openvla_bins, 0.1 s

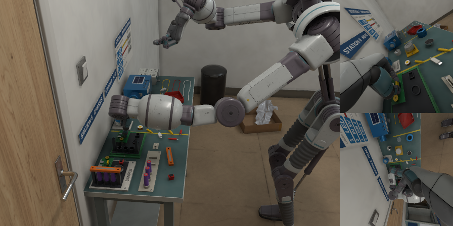R -56 -324 1568, -76 43 -49, 11 82 56, 0, tips 81 107 104, 24 70 156, 8 54 93. L -207 85 1679, -6 80 59, 9 59 -80, 5, tips 18 -38 153, 24 -70 155, 9 -56 79. Base. Camera 1807, -1 -85 -52

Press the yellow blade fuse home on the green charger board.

121 145 132 107 150 118 0 127 127 127 128 128 128 128 128 128 128 128 128 128 128 128 0 128 128 128 128 128 128 128 128 128 128 128 128
